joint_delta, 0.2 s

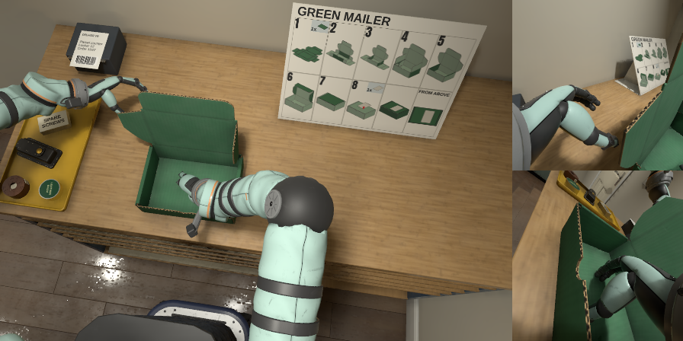R joints 112 29 -134 102 8 -19 130, 470 -11 14, 0 1 -100, 63 78 1, 59, tips 12 2 104, 18 73 105, 3 74 105. L joints 100 50 -124 66 20 37 127, 633 138 137, -18 -72 -67, -97 24 0, 60, tips 12 -3 105, 18 -76 105, 3 -76 105. Torso joints 259. Base. Camera 214 -200 950, 34 5 -94, 14 -99 0

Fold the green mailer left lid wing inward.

R482499503491494497499499t500502501i500502500m500501501 L502507501514502492498501t500500500i500500500 B500500500
